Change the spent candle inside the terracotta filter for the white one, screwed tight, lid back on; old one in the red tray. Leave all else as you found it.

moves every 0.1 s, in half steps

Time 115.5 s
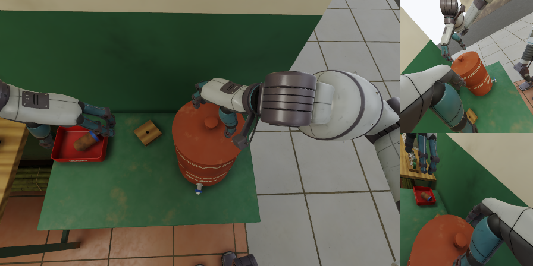C565 R516627322497600504434495575101t521497653i530618655m506617655e636628318 L434623304500600500405500470119t521514652i530372654m506370655e372561195

R562436517t500489499i500507501m500512500
R588466526t500492499i500507500m500511500
R604484531t500495499i500507499
R606490529
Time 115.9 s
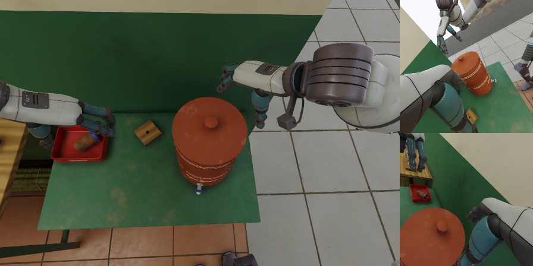C565 R535620327497600504434495575119t521487652i530628654m506629655e654620313 L434623304500600500405500470119t521514652i530372654m506370655e372561194

R602490530
R600490529
R600490529
R598492529e602432410
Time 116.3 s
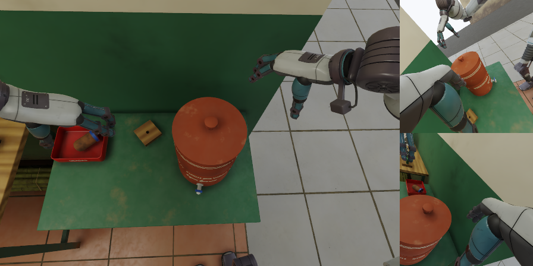C565 R557618334497600504434495575119t521486652i530630653m506630655e679610295 L434623304500600501405500470119t521514652i530372654m506370655e372561194

R579492523e578436424
R555494517
R526498510
R507502504
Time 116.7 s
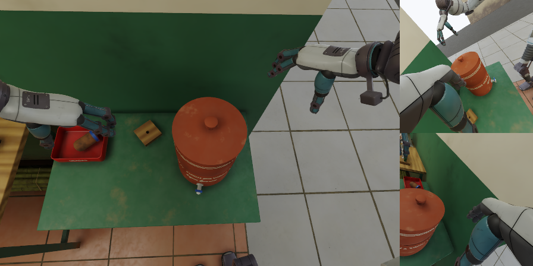C565 R567617337496600504434495575119t521486652i530630653m506630655e691600282 L434623303500600500405500470119t521514652i530372654m506370655e372561194

hold
hold
hold
hold
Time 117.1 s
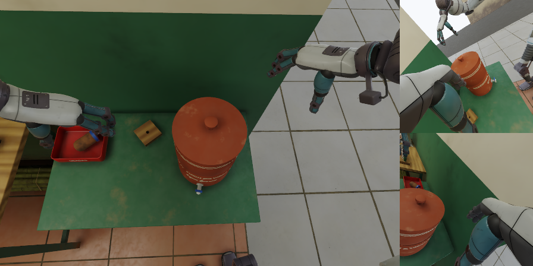C565 R567617337497600504434495575119t521486652i530630653m506630655e691600282 L434623304500600500405500470119t521514652i530372654m506370655e372561195

hold
R500502500
hold
hold
hold
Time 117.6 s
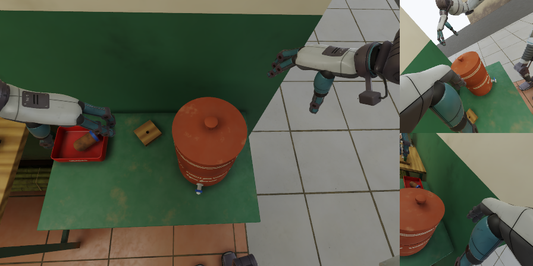C565 R567617337497600504434495575119t521486652i530630653m506630655e691600282 L434623304500600500405500470119t521514652i530372654m506370655e372561195

hold
hold
hold
hold
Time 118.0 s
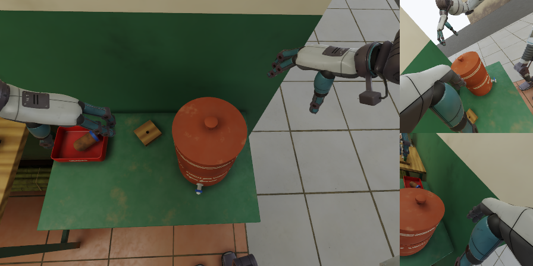C565 R567617337497600504434495575119t521486652i530630653m506630655e691600282 L434623304500600500405500470119t521514652i530372654m506370655e372561195

hold
hold
hold
hold
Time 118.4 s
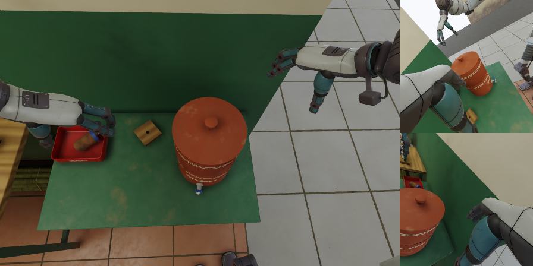C565 R567617337497600504434495575119t521486652i530630653m506630655e691600282 L434623304500600500405500470119t521514652i530372654m506370655e372561195

done
